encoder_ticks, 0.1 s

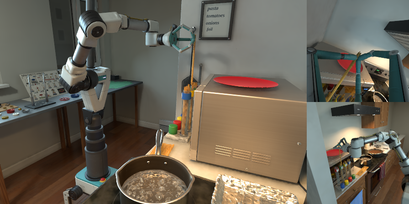R joints 149 13 -108 93 -131 83 1, 717 -5 1414, 97 -22 3, -22 -97 3, 2, tips 0 -10 163, 2 5 167, -6 5 167. Torso joints 278. Base. Camera 949 -994 1384, -41 86 -29, 90 44 2
3739,2201,824,3104,553,2990,2062,2,0,-10,163,2,5,167,-6,5,167,278,0,0,2048

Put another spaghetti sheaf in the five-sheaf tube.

3724,2197,817,3093,538,2979,2067,1,0,-1,159,-10,-5,157,7,-4,157,278,0,0,2048
